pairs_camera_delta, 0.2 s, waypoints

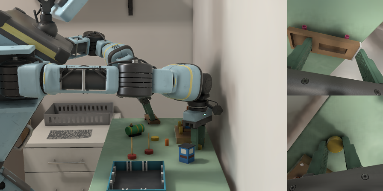R 179 163 1560, 2 98 21, -59 18 -78, 27. L 26 78 1914, 35 90 26, -18 -20 96, 78. Base. Camera 509, -2 -98 -21

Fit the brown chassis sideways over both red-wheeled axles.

R: position x=+0 y=+0 z=+0 rotation rx=+0.0 ry=+0.0 rz=+0.0 grip=-10 | L: position x=-1 y=-8 z=-4 rotation rx=-0.1 ry=+0.7 rz=+0.4 grip=-3
